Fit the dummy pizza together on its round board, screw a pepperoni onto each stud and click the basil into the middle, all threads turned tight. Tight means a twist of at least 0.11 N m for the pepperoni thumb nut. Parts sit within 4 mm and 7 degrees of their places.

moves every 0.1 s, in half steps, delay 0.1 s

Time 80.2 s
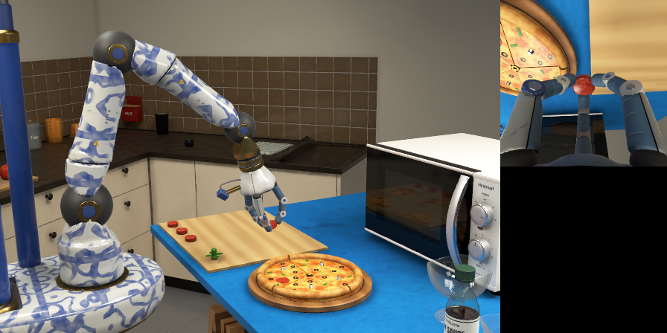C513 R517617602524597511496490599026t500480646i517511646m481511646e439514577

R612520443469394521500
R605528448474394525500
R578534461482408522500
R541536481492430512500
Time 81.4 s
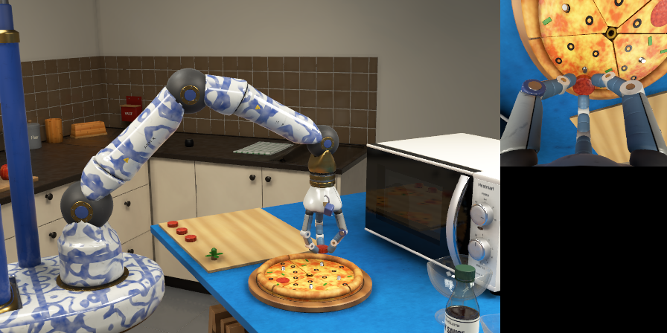C513 R542627588501600501412500547026t500480646i517511646m481511646e469532573

R498520493503500500500
R499514499
R499510499
R500508500
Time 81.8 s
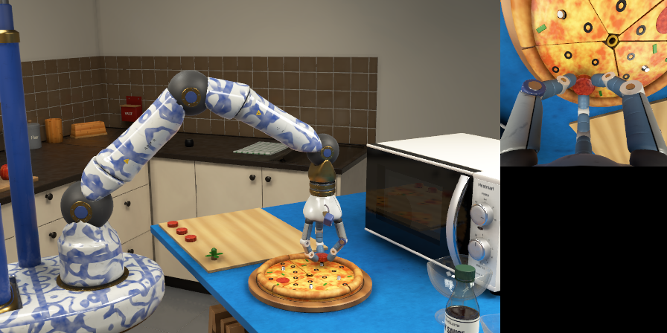C513 R542631587501600503412499547026t500480646i517511646m481511646e469533572

R500508500
R500508500
R500508500500508500500
R500504500500546500500
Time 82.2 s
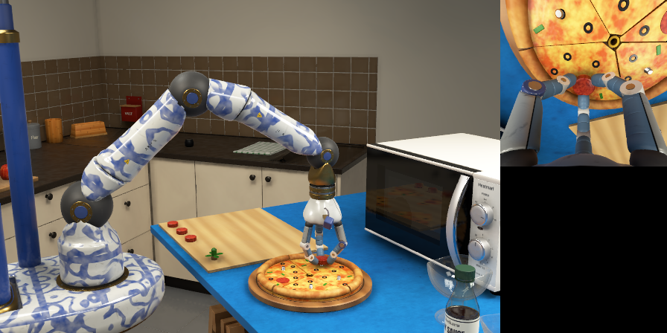C513 R542633587501600503412499547026t500480646i517511646m481511646e470533572

R499500501500588500500
R499500501500608500500
R499498501501612501500
R497498503501614501500e494500533
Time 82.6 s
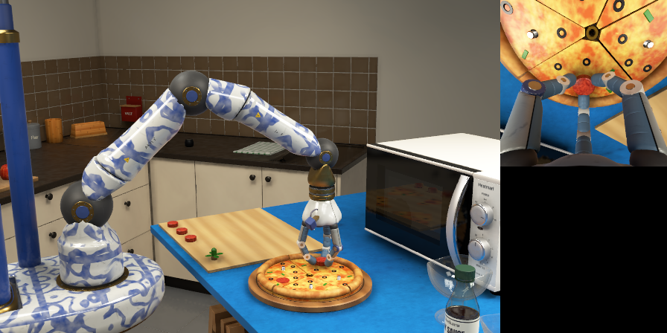C513 R541633587501600502457498590026t500480646i518510646m481511646e469533577

R497498503500614500500
R497498503500612500500
R499498504501612501500
R500498503501614501500
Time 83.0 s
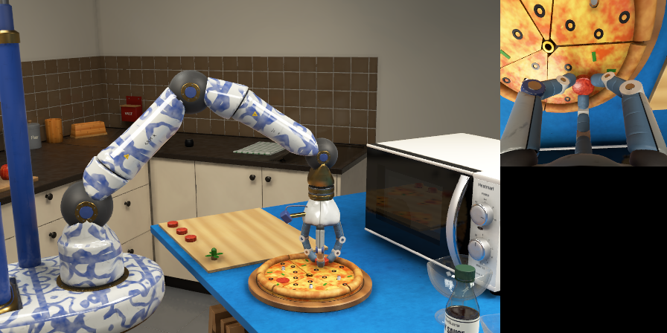C513 R541633587501600502538498592026t500479646i517510646m481511646e468533583

R499498504501614501500
R499496504500612500500
R500496503500612500500
R500496503503614500500e497508535
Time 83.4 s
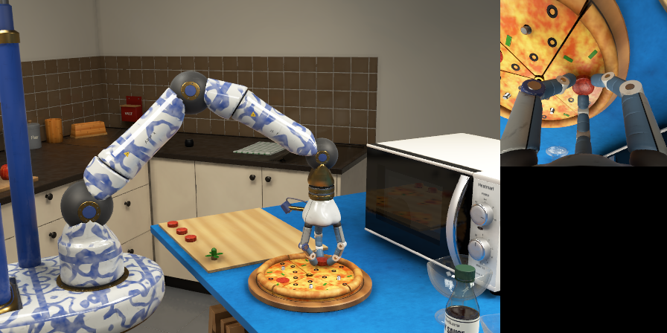C513 R541634587501600502590499543026t500479646i517510646m481510646e468534588

R500496503503614500500
R500496503500612500500
R501496501500612500500
R501496501501614501500
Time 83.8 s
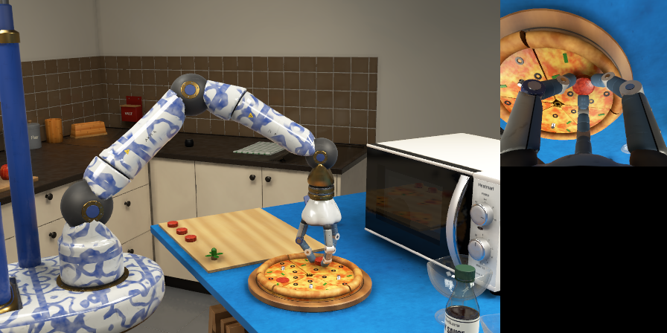C513 R541634588501600502588500453026t500479646i517511646m481511647e468537596

R501494501501614501500
R500494503500612500500
R499494501500612500500
R500494500500614500500
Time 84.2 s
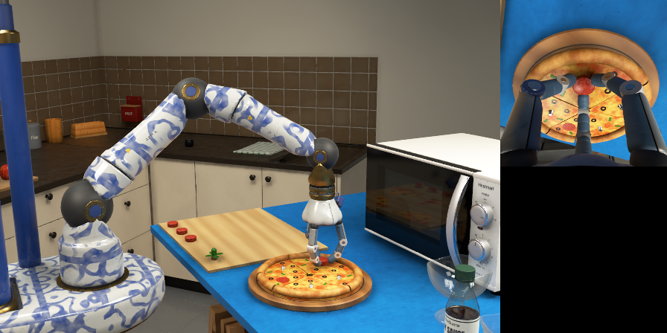C513 R542634588500600502534502406026t500479646i517511647m481511647e468539601

R499496499501614501500
R497494500503612500500
R497494500500606500500e498518528
R499494501500568500500t499511496m514490492
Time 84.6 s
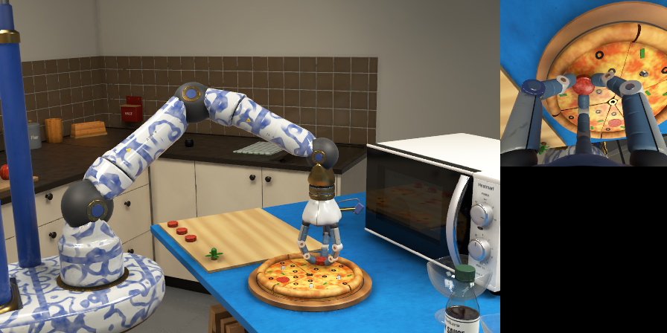C513 R542634588501600503454503411026t500479646i517510647m481511647e467542606

hold
hold
hold
Rt500508496i490495495m511492494
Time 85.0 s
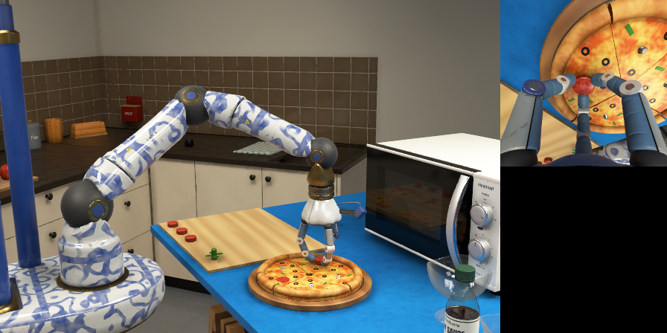C513 R542634588501600502430502429026t500479647i517510647m481511647e467544609

R499492499t500503499i497498499m504497499
Rt500499500i501500500m499500500
R499494499500492500500t500499500i501501500m499501500
R499498499500454500500t500499499i502501499m499501499
R500502500500412500500t500498500i502501500m498501500
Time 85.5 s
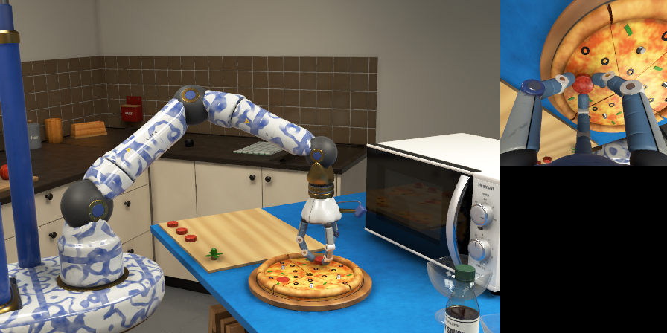C513 R541633588501600502431503427029t500477647i519511647m480511647e467543608

R499504501499392499500t500495500i504503500m496502500
R497504500499388499500t500496500i504502500m498502500
R497504500499386499500e501488479
R500500500499386499500
